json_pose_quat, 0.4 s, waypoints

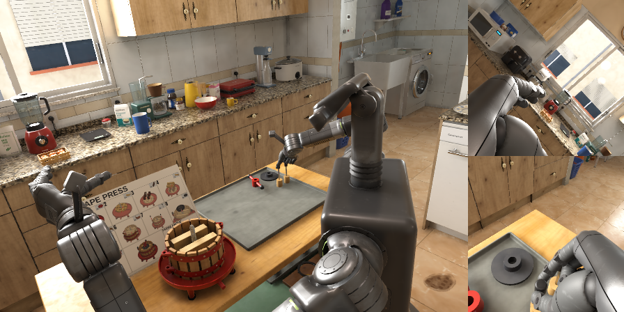R 377 -658 941, 50 -6 -87, -12 -99 0, 4, tips 15 32 124, 16 58 125, 6 44 69, -10 40 61, -21 39 55. L 542 260 1354, 36 -93 2, -92 -36 -16, 96, tips 15 12 123, 21 -106 124, 4 -106 125, -13 -107 122, -28 -104 102. Base. Camera 13 671 1622, 37 -83 -41, -93 -36 -10
{"right": {"position": [0.377, -0.658, 0.941], "rotation": [0.016, 0.964, -0.058, 0.259], "gripper": 0.004, "thumb": [0.015, 0.032, 0.124], "index": [0.016, 0.058, 0.125], "middle": [0.006, 0.044, 0.069], "ring": [-0.010, 0.040, 0.061], "little": [-0.021, 0.039, 0.055]}, "left": {"position": [0.542, 0.260, 1.354], "rotation": [0.356, 0.545, -0.442, 0.617], "gripper": 0.096, "thumb": [0.015, 0.012, 0.123], "index": [0.021, -0.106, 0.124], "middle": [0.004, -0.106, 0.125], "ring": [-0.013, -0.107, 0.122], "little": [-0.028, -0.104, 0.102]}, "base": [0.000, 0.000, 0.000]}

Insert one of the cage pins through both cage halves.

{"right": {"position": [0.381, -0.639, 1.007], "rotation": [0.011, 0.965, -0.042, 0.259], "gripper": 0.000, "thumb": [0.016, 0.043, 0.122], "index": [0.018, 0.047, 0.122], "middle": [0.006, 0.044, 0.065], "ring": [-0.010, 0.041, 0.057], "little": [-0.021, 0.040, 0.052]}}
